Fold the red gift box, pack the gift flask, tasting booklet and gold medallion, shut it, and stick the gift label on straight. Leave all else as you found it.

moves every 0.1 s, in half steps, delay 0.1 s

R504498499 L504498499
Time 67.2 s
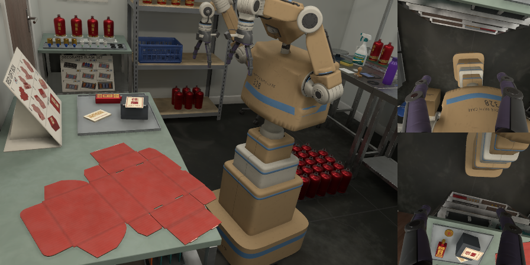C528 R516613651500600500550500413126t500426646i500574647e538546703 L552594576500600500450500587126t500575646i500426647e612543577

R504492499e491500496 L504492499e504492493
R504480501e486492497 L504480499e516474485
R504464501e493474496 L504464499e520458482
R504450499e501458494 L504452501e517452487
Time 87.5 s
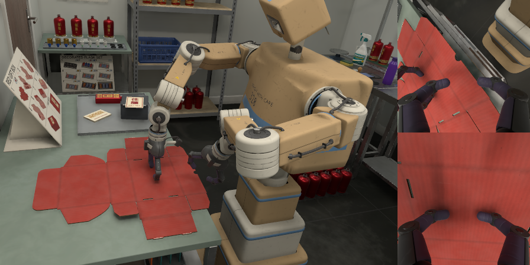C528 R478670488494600500530502405047t500467630i500531629e501579534 L519662481468586539583545467047t500532631i500468631e542588402

R495490530502502500500i500506508 L468474452488518506500
R494488538 L454462430484526509500
R497502534502502502500t500499499i500501503 L449458423482530508500
R501516525t500499498i500497500 L451464428482530508500
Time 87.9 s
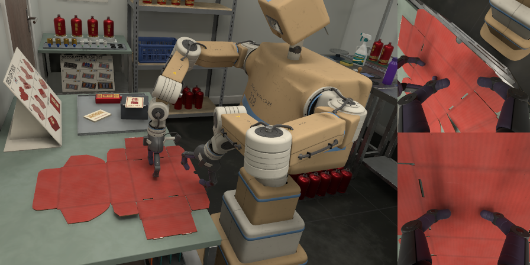C528 R477668493494600500529502404055t500469632i500540635e498576540 L510656468470589535574545449047t500532631i500468631e548581394

R502528517i500494499 L444472430482530508500
R503530513t500499499i500491499 L438486437482530508500e507474495
R503526515i500489501 L430498446482530508500
Rt500499502i500489502 L427506451482530508500
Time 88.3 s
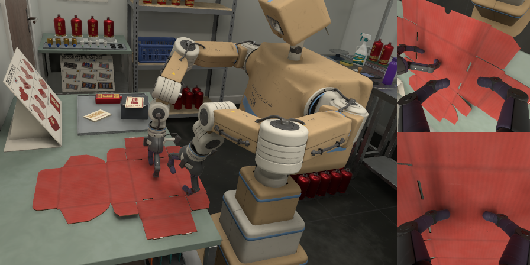C528 R477670493494600498529500404056t500468630i500541630e497578541 L497653454472591531557541429047t500532631i500468631e550576392

Rt500501502i500486500 L426510455482530508500
Rt500504501i500483498 L426512453482530508500
L426512453482530508500
Rt500501500i500493501 L428512453482528508500
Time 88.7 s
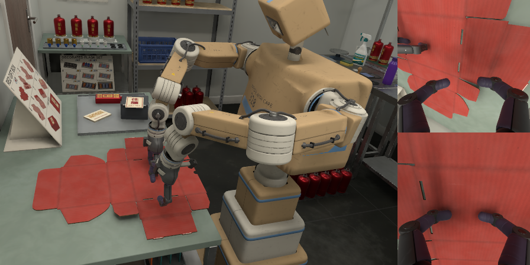C528 R477671494494600500529502404038t500473628i500527627e497578540 L481656443474593526537534414047t500532631i500468631e545576399

Rt500498502i500500503 L432518456482526508500
Rt500497502i500502503 L444528465486520507500
Ri500504504 L459544481493512505500
Rt500497503 L481540494
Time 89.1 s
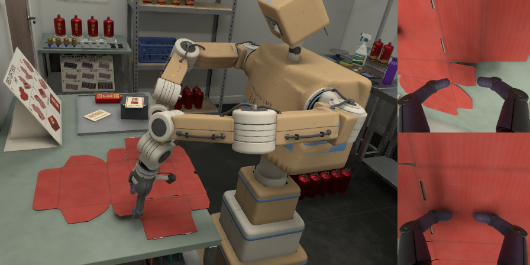C528 R477671494493600501529503404037t500472627i500525626e497578540 L469662435474594522522528407047t500532631i500468631e538579408

Ri500505504 L494520501
hold
Ri500506504 L503498503498500502500
Rt500496503 L503498503
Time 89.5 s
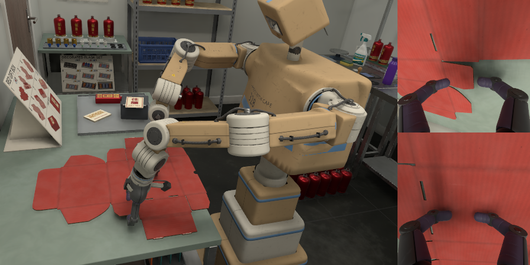C528 R477671494493600501529503404037t500472627i500525626e497578540 L468665435473594521522527406047t500532631i500468631e538581409

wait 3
L503498503
hold
hold
L503508507500498500500
L501518513
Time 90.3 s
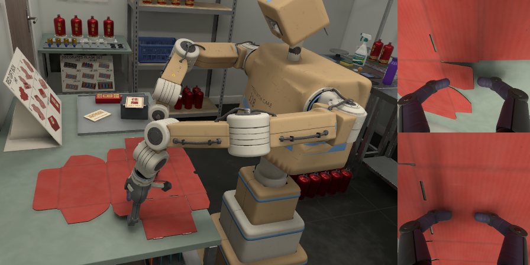C528 R477671494493600501529503404037t500472627i500525626e497578540 L468665435473594521522527406047t500532631i500468631e538581409

L498514520e489506522
L496504526e488502524
L494496527t500501500
L496496526
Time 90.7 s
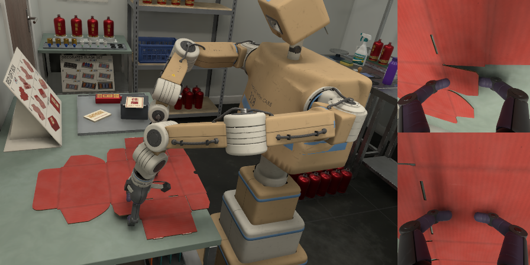C528 R477671494493600501529503404037t500472627i500525626e498578540 L467668439473594521523527406047t500532630i500468631e536582413

L496484520502500502500
L499474512503500503500
L499466514506502501500
L498462520510502502500
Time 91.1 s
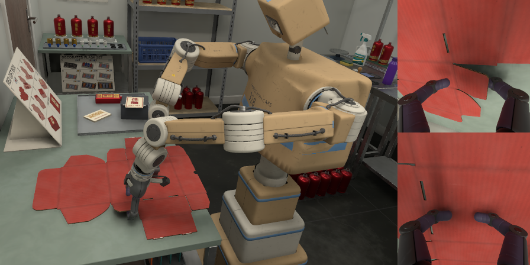C528 R477671494493600501529503404037t500472627i500525626e498578540 L466665442472593522522529407048t500533631i500468631e536580413

L495458530511504505500t500499499
L494458536513504507500
L490464543514500509500
L488474544512494511500
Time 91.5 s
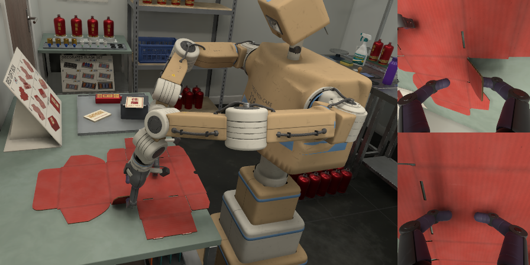C528 R477671494493600501529503404037t500472627i500525626e498578540 L464657449469590531519538409049t500533630i500468631e537578411

L487486538509482506500
L485494531509472498500
L483500531512468492500
L482506535516470491500
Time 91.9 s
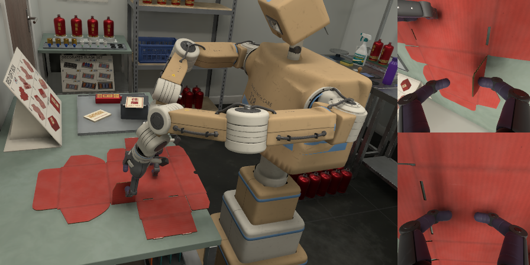C528 R477671494493600501529503404037t500472627i500525626e498578540 L460655456463587532531544416048t500533630i500468631e536581414

L481514541518472492500
L480526543518474492500
L485534538511484496500
L492538529504494499500t500499501
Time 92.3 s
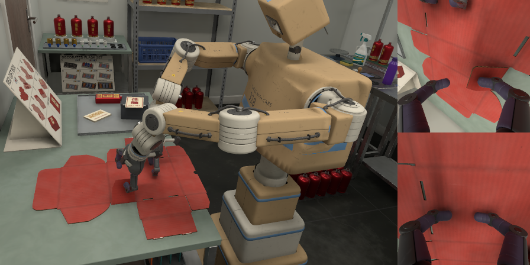C528 R477671494493600501529503404037t500472627i500525626e498578540 L456659464462585536550551430048t500533630i500468631e533587421

L498524516
hold
Lt500500502
L503496503t500501502
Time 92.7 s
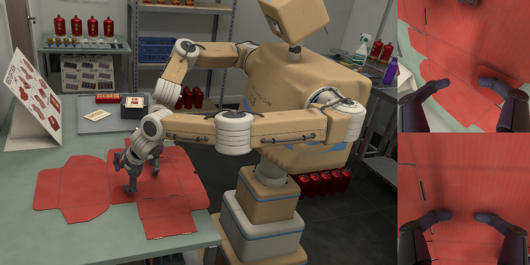C528 R477671494493600501529503404037t500472627i500525626e498578540 L455663467462585536551552431047t500532630i500468631e532589424

L503470503
L502440502
L502422500e503450495
L504424501t500500499
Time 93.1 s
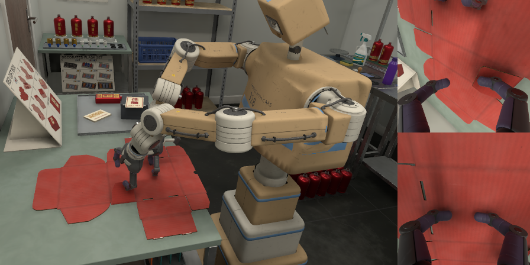C528 R477671494493600501529503404037t500472627i500525626e498578540 L455655467462585536550552431048t500533632i500468631e533582422

L504452501t500500498
hold
hold
hold
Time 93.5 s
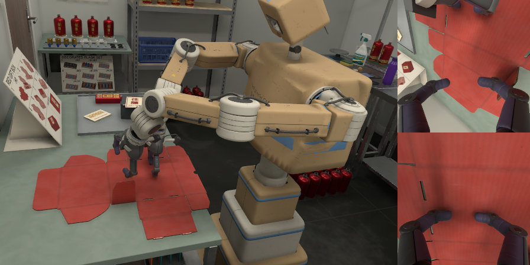C528 R477671494493600501529503404037t500472627i500525626e498578540 L455647467462585536551552431048t500533630i500468631e533578422

hold
L550494507506490493500
L596490509511480486500
L617488508514476485500
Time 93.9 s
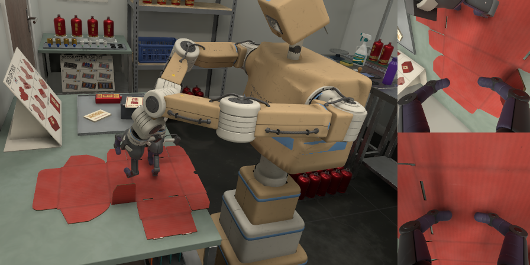C528 R477671494494600501529503404037t500472627i500526626e498578540 L462647468463585536556552435048t500533630i500468631e536579413

L615490509514478483500e536508432
L618496514512478482500
L614504521512480484500
L605522536509484486500
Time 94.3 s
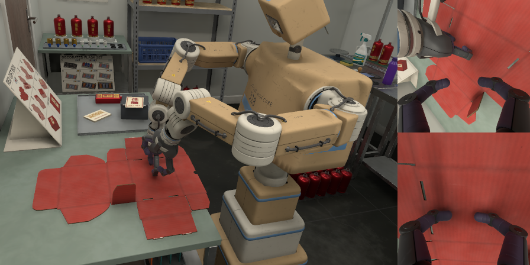C528 R477671494493600501529503404037t500472627i500526626e498578540 L486646470465586538571551451048t500533630i500468631e543582400

L596540546507488489500
L590550555506490491500
L586552554506490491500e490536518
L583554551504490493500
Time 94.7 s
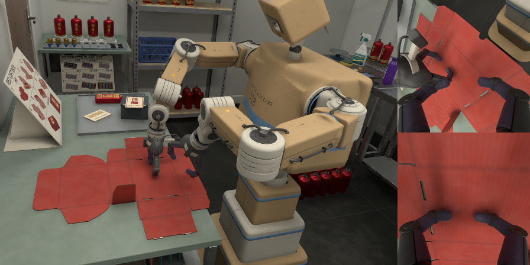C528 R477671494493600501529503404037t500472627i500526626e498578540 L506654479468586540578548460048t500533630i500468631e543590401

L572556545503492495500
L541560528503494497500
L514564511
L490538498
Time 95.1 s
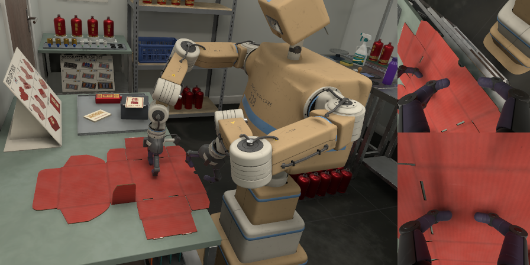C528 R477671494493600501529503404037t500472627i500526626e498578540 L518667486468586540582546466048t500533630i500468631e542601405

L479512493
L475496492
L477494495
L484482497500500498500
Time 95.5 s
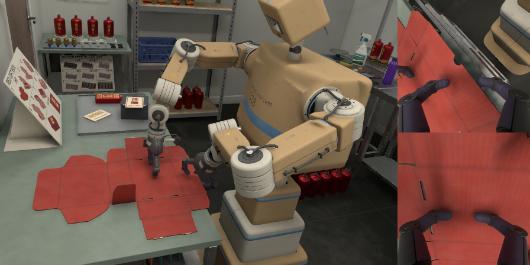C528 R477671494493600501529503404037t500472627i500526626e498578540 L513671485469586540582546466048t500533630i500468631e543602404

L492470498501500494500
L492458498502500492500
L488452497502500490500
L477450491503500488500t500497499
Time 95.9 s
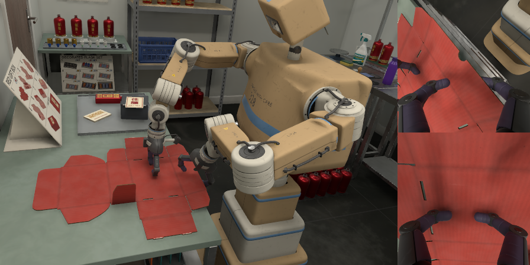C528 R477671494493600501529503404037t500472627i500526626e498578540 L511665484472587541584543467051t500535631i500468631e542596404

L467448484503502488500
L458452478502502490500t500495498
L450460475e499464496
L441472470500500498500e495472503
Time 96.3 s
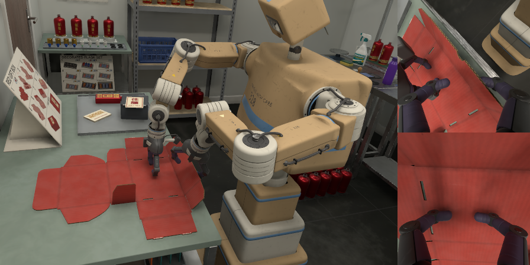C528 R477671494493600501529503404037t500472627i500526626e498578540 L504656480479588543587537467050t500535631i500468631e542589403

L439486470t500496498e497482503
L444502473t500496498
L452510477
L469508485
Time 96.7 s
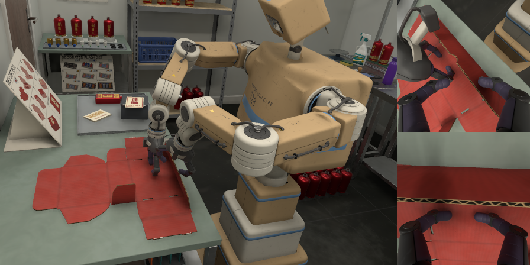C528 R477671494493600501529503404037t500472627i500526626e498578539 L492654475480588543587536467048t500533630i500468631e541587404

L495500495t500497500
L537488498500500500500t500498501
L575478494500500498500
L592482473503500495500
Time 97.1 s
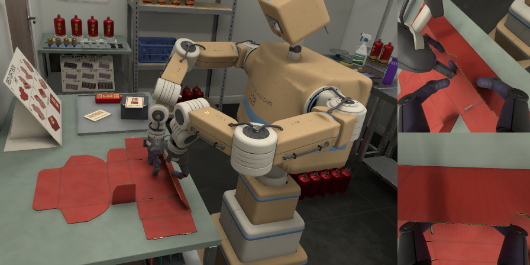C528 R477671494494600501529503404037t500472627i500526626e498578540 L495654473480588543587536467046t500530630i500468631e543587400

L590492446506500493500t500501501
L576514427t500501501
L552536423501502494500t500501501e566516441
L517556440501504494500t500501499
